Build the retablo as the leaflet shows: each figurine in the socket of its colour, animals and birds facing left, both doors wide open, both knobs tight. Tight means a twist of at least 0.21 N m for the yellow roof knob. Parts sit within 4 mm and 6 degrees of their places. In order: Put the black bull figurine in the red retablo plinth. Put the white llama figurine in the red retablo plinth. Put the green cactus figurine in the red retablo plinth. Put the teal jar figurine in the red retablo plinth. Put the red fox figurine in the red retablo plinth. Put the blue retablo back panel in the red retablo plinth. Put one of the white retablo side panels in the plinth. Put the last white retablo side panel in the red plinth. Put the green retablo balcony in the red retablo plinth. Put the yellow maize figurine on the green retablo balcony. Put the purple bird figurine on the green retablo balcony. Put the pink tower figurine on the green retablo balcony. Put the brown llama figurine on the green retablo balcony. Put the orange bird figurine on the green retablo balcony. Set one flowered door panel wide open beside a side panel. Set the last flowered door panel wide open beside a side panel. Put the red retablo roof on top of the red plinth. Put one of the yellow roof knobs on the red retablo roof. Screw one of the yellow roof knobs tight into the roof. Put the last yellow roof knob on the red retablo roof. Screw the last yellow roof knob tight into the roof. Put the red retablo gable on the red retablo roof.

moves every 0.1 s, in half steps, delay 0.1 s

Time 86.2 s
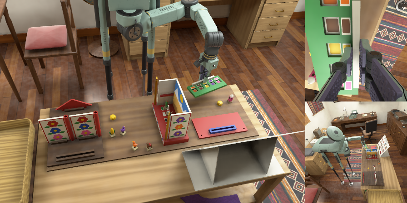C547 R573726502501600501446500584010e556675592

R429400427498406501500
R430404429498404501500
R426410426498404501500e495428428
R423422423498408501500e500454420
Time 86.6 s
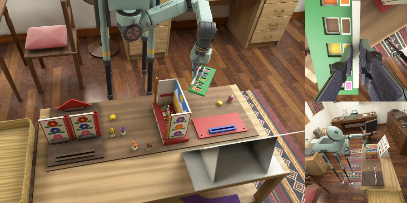C547 R558706487501600501405501533010e557658578

R423448423498420501500e508484413
R423474423498436501500e514504409
R421492421498462501500e512514405
R421498421e502502404
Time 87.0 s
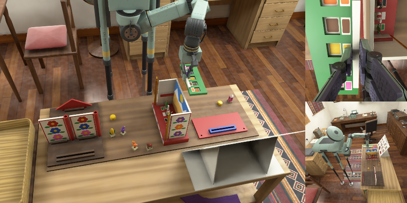C547 R541696471500600500402500481010e558653560

R423502423e490490408
R424500424
R434502436
R450502452
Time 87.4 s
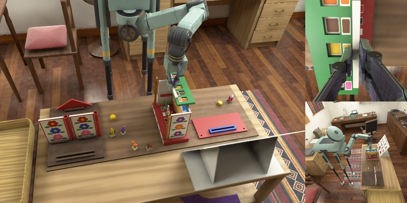C547 R525696455500600501402500478010e557651540

R471510470
R487518486
R497516497
hold
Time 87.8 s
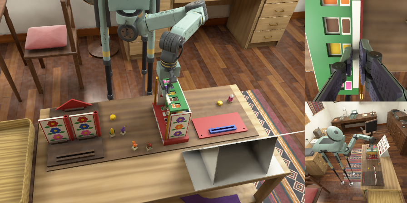C547 R520699449500600500402500478010e555651531

hold
hold
R501500502504500501500
R501502504508500504500
R501504502508500504500
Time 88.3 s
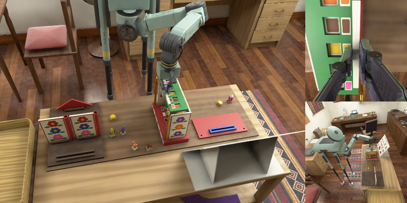C547 R520699449500600501402500478010e555651531

R500506500
R499506498
R501506496499500498500
R501506496495500497500
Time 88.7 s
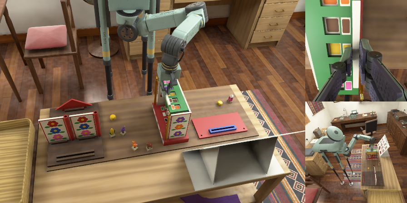C547 R520701449498600504402499478010e555652530

R500508500493500498500
R499516504
R501528502
R501546502
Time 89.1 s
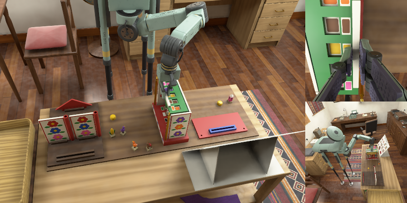C547 R520703449499600501402499478010e555653531

R501558502
R503560501
R503558501
R503548501
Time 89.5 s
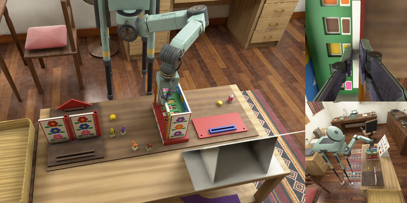C547 R520714450499600501402499478010e557658531

R504536501
R504524501
R503516501
R500510500
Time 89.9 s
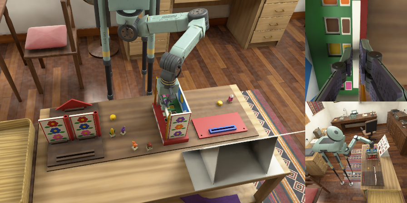C547 R521722450499600501402499478010e559661532

R500506500
hold
hold
hold
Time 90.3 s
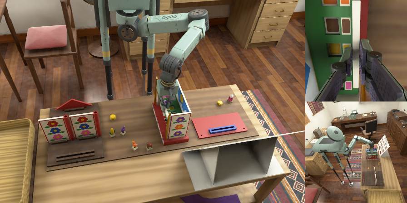C547 R521724450499600501402499478010e559662532

R500498500500500500514
R500496500500500500512
R500482500
R497470499500498500500
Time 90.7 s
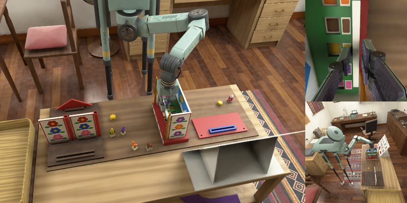C547 R521723450499600501402499478021e559662532

R485468494500488500500
R467474490500474500500
R436484479500448500500e481484458
R409494469499426498510e478498434
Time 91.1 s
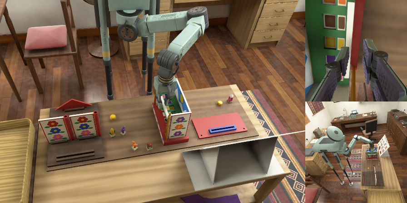C547 R514717448499600501409499459022e556657528

R392500462499412498500e469498420
R383502461500404500500e460502412
R383500461500402500500e452498413
R382504462500400500500e446508409
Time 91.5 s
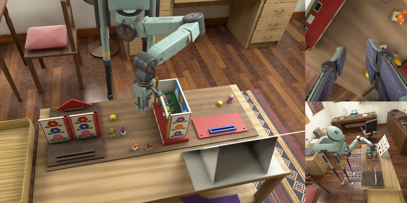C547 R493717441500600500446500416032e551657514

R384522463500402500500e439502413
R384544463500404500500e434502417
R404568467497418499500
R426584474498436501500
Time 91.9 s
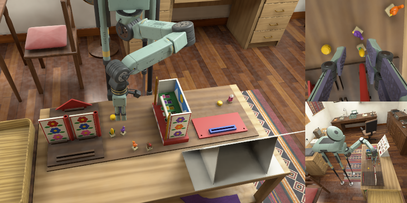C547 R469723433500600501511501401032e538658495

R455576486498460501500
R480548492498482501500
R495524497
R500508500499498503500
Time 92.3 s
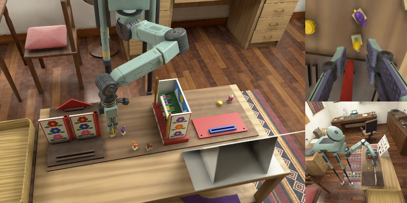C547 R461736430501600501536501407032e530661487

hold
hold
R499524498
R499548496
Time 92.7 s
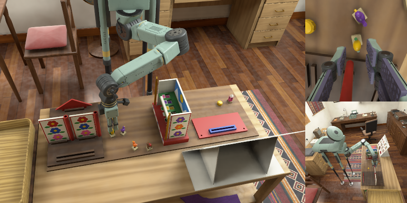C547 R461737430500600500536500407032e530662487

R499562498500502500500
R502558499
R500546500
R500534500
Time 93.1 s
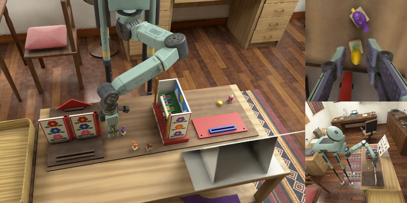C547 R461749430500600501536501407032e530667485

R500520500
R502512499
hold
hold
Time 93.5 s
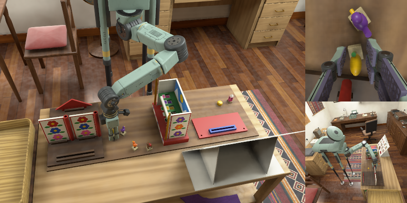C547 R461753430500600500536500407032e530670484

R498500501500500500468
hold
R500500500
hold
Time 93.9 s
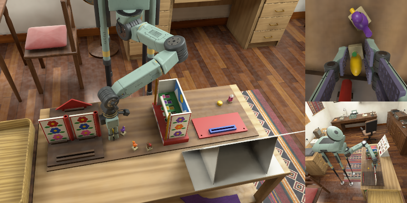C547 R461753430500600500536500407023e530670484

hold
hold
hold
hold
R500486500
